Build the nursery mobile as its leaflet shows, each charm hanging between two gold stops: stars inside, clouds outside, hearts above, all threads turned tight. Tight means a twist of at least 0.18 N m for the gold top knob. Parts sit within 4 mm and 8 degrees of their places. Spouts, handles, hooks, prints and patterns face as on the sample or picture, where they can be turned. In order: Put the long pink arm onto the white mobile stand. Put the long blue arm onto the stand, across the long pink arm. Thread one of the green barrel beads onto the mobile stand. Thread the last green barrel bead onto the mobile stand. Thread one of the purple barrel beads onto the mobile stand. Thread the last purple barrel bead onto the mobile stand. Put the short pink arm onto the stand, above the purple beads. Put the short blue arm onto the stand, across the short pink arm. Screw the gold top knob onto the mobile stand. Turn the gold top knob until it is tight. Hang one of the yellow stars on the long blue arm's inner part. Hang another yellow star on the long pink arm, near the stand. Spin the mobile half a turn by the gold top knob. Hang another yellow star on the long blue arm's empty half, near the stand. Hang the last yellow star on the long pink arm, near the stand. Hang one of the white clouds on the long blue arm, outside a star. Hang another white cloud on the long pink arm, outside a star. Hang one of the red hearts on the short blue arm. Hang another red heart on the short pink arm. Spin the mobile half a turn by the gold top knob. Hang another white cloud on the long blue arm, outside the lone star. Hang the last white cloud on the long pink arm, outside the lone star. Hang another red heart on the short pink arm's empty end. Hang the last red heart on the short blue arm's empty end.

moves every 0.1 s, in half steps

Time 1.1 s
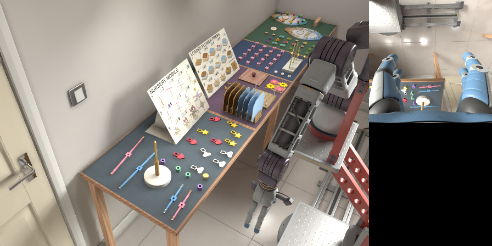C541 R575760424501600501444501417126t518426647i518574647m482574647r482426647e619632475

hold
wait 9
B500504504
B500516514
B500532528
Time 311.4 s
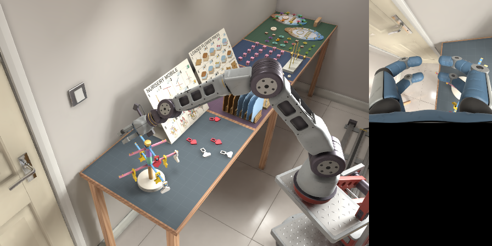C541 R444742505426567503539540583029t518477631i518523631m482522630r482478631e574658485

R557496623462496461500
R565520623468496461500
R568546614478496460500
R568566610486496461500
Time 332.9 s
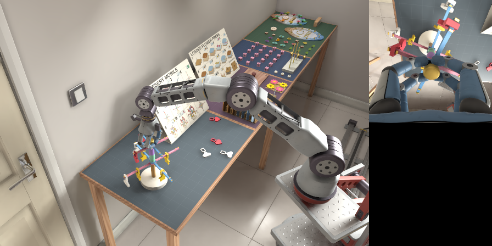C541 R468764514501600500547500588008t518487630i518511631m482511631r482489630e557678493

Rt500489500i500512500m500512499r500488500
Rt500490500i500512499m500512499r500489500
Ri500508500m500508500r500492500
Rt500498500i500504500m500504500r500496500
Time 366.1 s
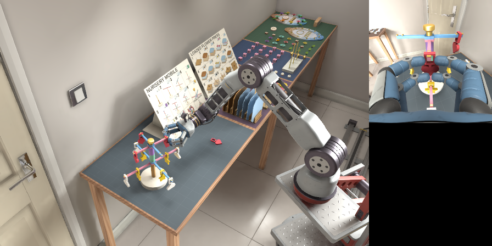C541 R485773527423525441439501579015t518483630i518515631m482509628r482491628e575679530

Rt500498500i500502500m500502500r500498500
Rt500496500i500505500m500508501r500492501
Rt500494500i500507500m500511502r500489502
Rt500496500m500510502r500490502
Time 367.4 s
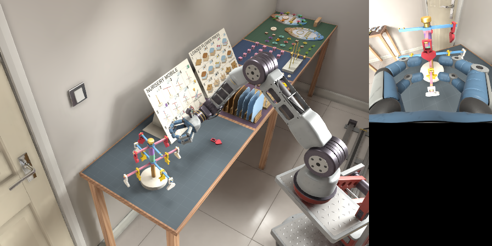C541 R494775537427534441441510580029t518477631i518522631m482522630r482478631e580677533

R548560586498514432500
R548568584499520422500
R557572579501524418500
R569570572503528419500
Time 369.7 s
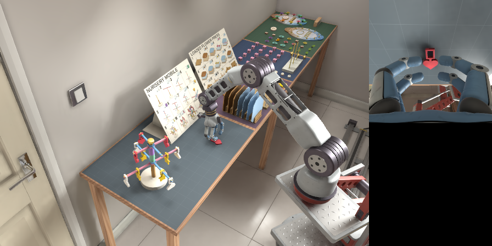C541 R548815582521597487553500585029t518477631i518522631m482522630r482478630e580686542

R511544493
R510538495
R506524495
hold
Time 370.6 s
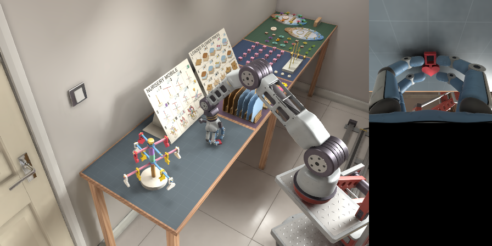C541 R550823581521597487553500585020t518482631i518518631m482518630r482482630e578690543

Ri500495500m500495500r500505500
Rt500502500i500495500m500495500r500505500
Rt500498500i500499500m500499500r500501500
Rt500500499i500497498m500498499r500502499
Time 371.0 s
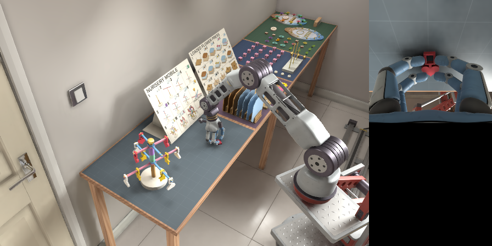C541 R550823581521597487553500585017t518482631i518515631m482514630r482486630e579690543

R498498500t500502498i500495497m500497498r500503498
R494478501
R486454495500500504500t500504499i500495498m500496498r500504498
R471436462503502516500
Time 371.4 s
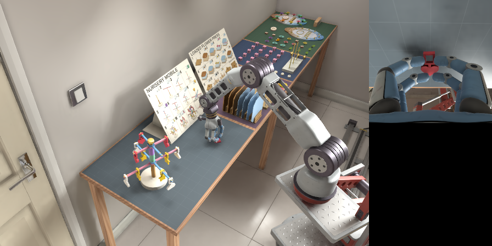C541 R548817580519597487553501585015t518483630i518514630m482510628r482490628e579687542

R455434424507502532500i500495499m500498500r500502500
R440442393516502543500t500503499i500496499m500501501r500499501
R434456385524502546500m500501501r500499501
R436468387532504545500
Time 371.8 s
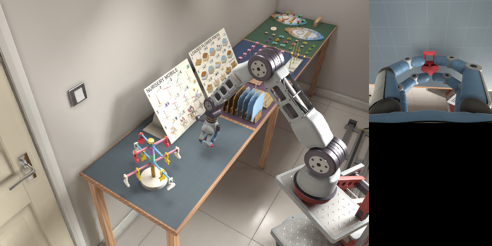C541 R535806560490600500553505585015t518483631i518514631m482510629r482490629e583668526

R445472401538504543500
R460472415535502537500i500495498
R470470428533502533500i500496498
R476460434533502533500
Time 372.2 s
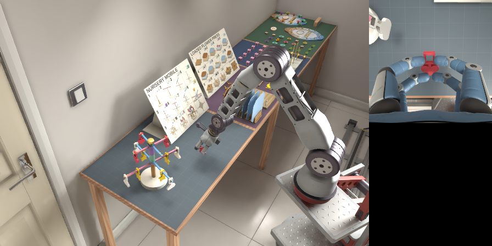C541 R527801546468593521554499584015t518483631i518514631m482510629r482490629e583658510

R474448430537502537500
R465430423542502544500
R455418420544504548500
R441412421542508548500
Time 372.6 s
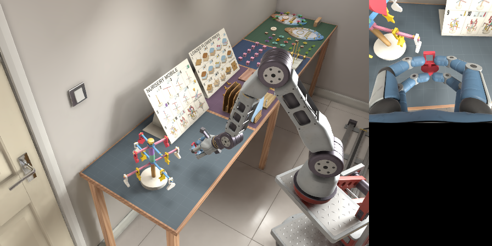C541 R520788531445570545557492582015t518483631i518514631m482510629r482490629e582653493

R427418424538510545500i500495498
R414434419532514539500t500503498i500495497m500499499r500501499
R408450414525518534500t500505498i500493497m500497499r500503499
R411468402519520528500i500492497
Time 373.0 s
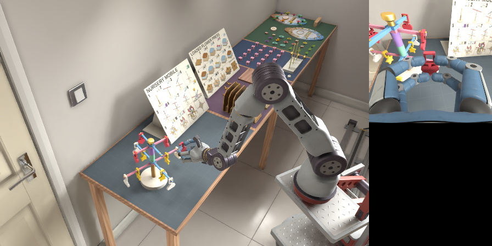C541 R502772513435539566568491572015t518483631i518514631m482509628r482491628e574656475

R422478394512520525500
R440488391508518519500t500504498i500494497m500501501r500499501
R457494399503518516500i500495497
R469500418503514512500
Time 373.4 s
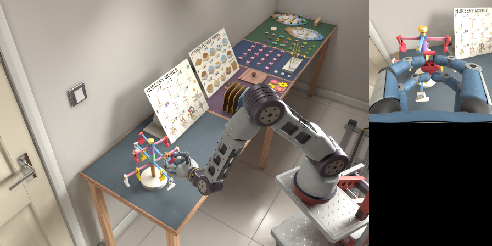C541 R491769492440527576578498562015t518483631i518514631m482509629r482491629e567665456

R473504446501510510500t500503498i500495498m500502501r500498501
R476502482501506506500i500496498
R481500508t500503499
R487500515m500501501r500499501
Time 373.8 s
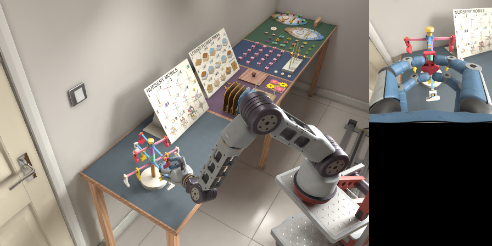C541 R487769489443525578581500559015t518483631i518514632m482510629r482490629e564669452

R495502509
hold
hold
Rt500502499m500501500r500499500
Ri500497499
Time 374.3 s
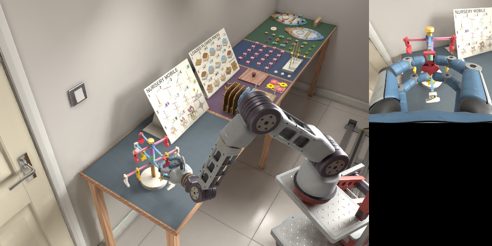C541 R486770490442525578580500560015t518483632i518514632m482511630r482489630e564669452

hold
hold
Rt500503498i500495497m500499499r500501499
Rm500498499r500502499
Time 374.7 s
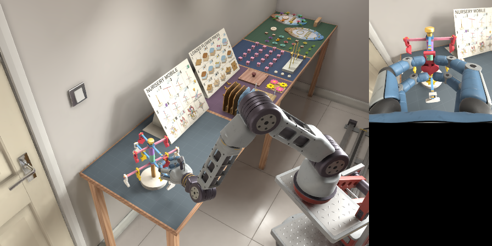C541 R486770490442525578580500560015t518483631i518514632m482511630r482489630e564669452

hold
Rt500504498i500494497
hold
R496500504
R491500513502500498500
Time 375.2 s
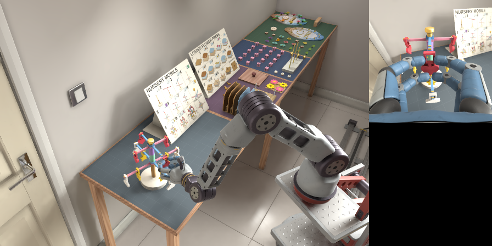C541 R486770491442525578580500560015t518483631i518514631m482510629r482490629e564669452

R486500523
R480500528i500495498
R480500528
R484500522t500503498
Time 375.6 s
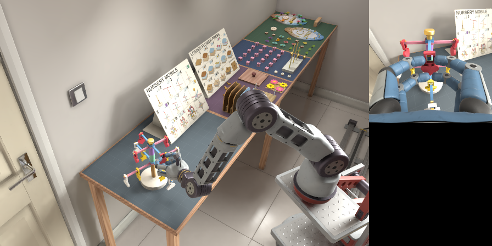C541 R482770496443525578580499559015t518484631i518514632m482510629r482490629e562670456

R491502513m500501500r500499500
R497504506i500496498
R500508504m500501501r500499501
R502508502
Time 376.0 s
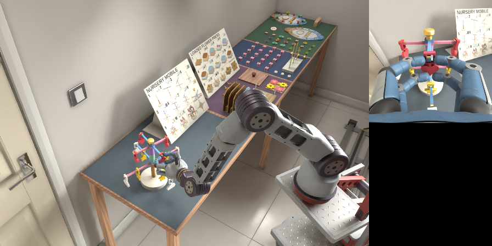C541 R482771497443525578580499560015t518483631i518514632m482511630r482489630e561671457

Ri500495497m500499500r500501500
R500502500
hold
Rt500503499i500496498m500501500r500499500
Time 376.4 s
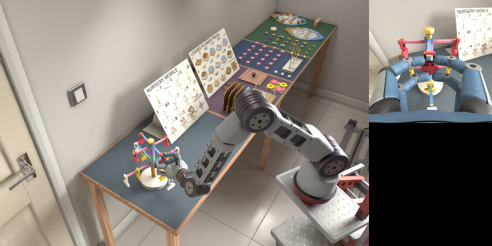C541 R482771497443525578580499560015t518483631i518514631m482510630r482490630e561671457

hold
Rt500502499i500497498m500501500r500499500
Rt500501500i500499500m500499500r500501500
Rt500499500i500501500m500499500r500501500
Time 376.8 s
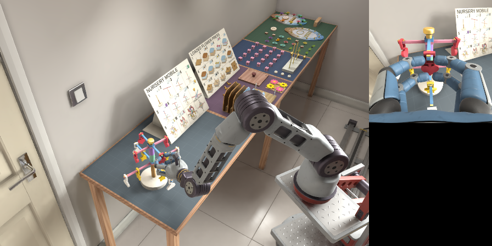C541 R482771497443525578580499560015t518483631i518514631m482511630r482489630e561671457

Rm500501500r500499500
Rt500498500i500502500
Rt500497499i500504499m500507500r500493500
Rt500494499i500507499m500510500r500490500
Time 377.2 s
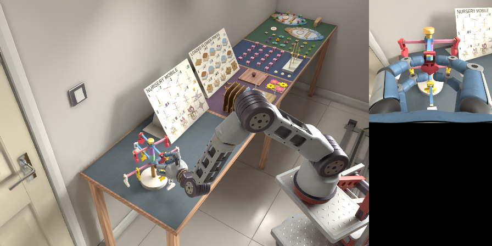C541 R482771497443525578580499560020t518481631i518517631m482514630r482486630e561671457

Rt500492500i500509500m500513501r500487501
Rt500490500i500511500m500513501r500487501
Rt500490502i500511500m500512501r500488501
Rt500490506i500511504m500512505r500488505
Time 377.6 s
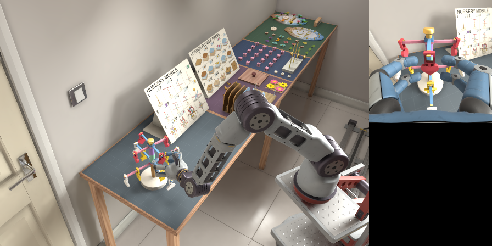C541 R482771497443525578580499560045t518469632i518529631m482529631r482471631e561671457

Rt500491509i500511509m500512509r500488509
Rt500490513i500510512m500510512r500490512
Rt500493509i500508510m500508510r500492510
Rt500497504
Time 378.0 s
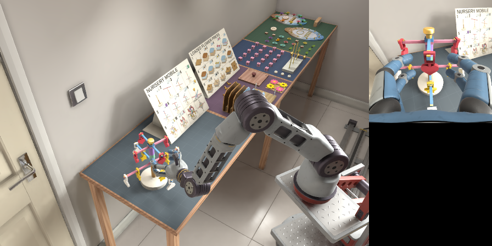C541 R482771497443525578580499560069t519457646i518542644m482542644r482458644e561671457

hold
hold
hold
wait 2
R502500496
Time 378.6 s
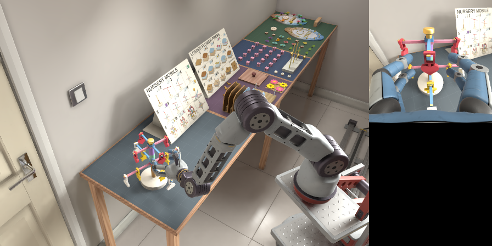C541 R482771497443525578580499560069t519458645i518543645m482543645r482457645e561671457

R512496481
R523488466502500500500
R524460476509492505500
R514430501517484513500
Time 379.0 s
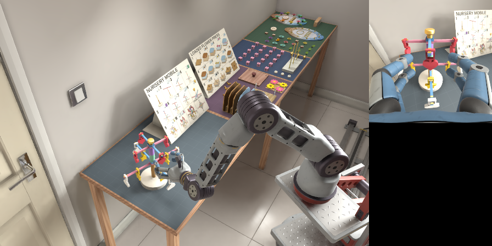C541 R485768492441522577579498561069t519458645i518543645m482543645r482457645e564669454

R499402536526472518500
R485396562530464521500
R489416583531454515500
R500456590529448505500
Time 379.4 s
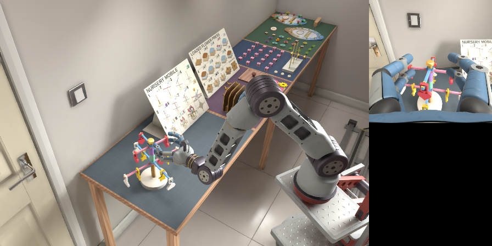C541 R483750501425503567566496575069t519458645i518543645m482543645r482457645e570661467

R524504590522446494500
R545544582513446485500
R572572570504448478500
R593584556496450474500
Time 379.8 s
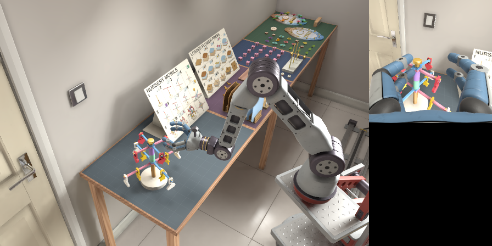C541 R491754518405503531530482594069t519457645i518543645m482543645r482457645e573660492

R610582536488452473500
R616572522482456474500
R611556510478462476500
R597542503478470480500
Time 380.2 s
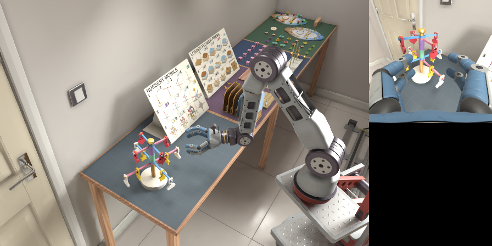C541 R510767522402519504501489599069t519457645i518543645m482543645r482457645e583661516

R574528499483478485500
R552520499489484489500
R528512500493492493500
hold
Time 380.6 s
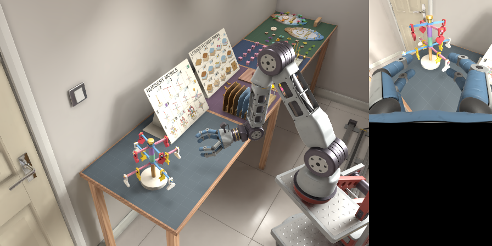C541 R525773522405528487487500599069t519457645i518543645m482543645r482457645e590660524

hold
hold
hold
hold
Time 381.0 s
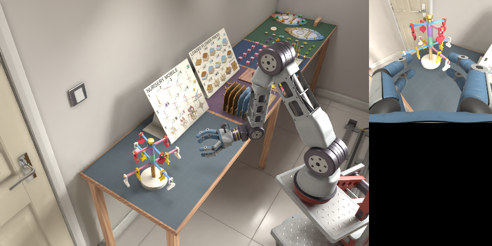C541 R525773522405529487487501599069t519457645i518543645m482543645r482457645e591660524

hold
hold
hold
hold
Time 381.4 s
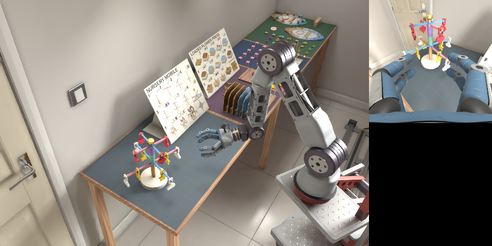C541 R525773522405529487487501599069t519457645i518543645m482543645r482457645e591660524

done
